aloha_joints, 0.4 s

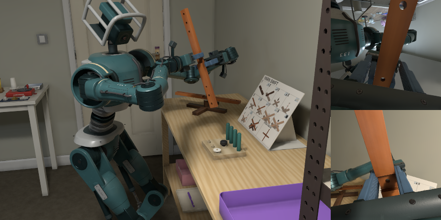R joints 91 22 -80 128 4 -46 68, 378 144 432, 49 87 12, 81 -50 31, 36. L joints 64 47 -40 90 153 -92 100, 397 149 389, -47 -87 -12, 82 -48 31, 58. Torso joints 365. Base. Camera 781 -1296 659, -35 89 -31, 93 36 -3
[1.115, 0.826, -0.704, 1.573, 2.676, -1.603, 1.747, 0.52, 1.580, 0.382, -1.404, 2.242, 0.070, -0.802, 1.188, 0.32, 0.365, 0.000, 0.000, 0.000]

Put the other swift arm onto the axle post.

[1.115, 0.825, -0.706, 1.579, 2.675, -1.596, 1.748, 0.16, 1.579, 0.382, -1.403, 2.242, 0.068, -0.803, 1.188, 0.00, 0.365, 0.000, 0.000, 0.000]
